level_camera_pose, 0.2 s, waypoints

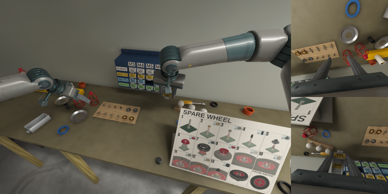R 119 392 486, 13 91 40, -95 0 31, 51. L -381 468 524, 15 86 48, -96 1 29, 68. Base. Head -5 40. Camera 618, 0 65 76, 100 0 0
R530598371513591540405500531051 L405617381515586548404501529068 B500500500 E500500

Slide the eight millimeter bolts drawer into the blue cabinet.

R530601379506590543401500514040 L386619374515586548405500530068
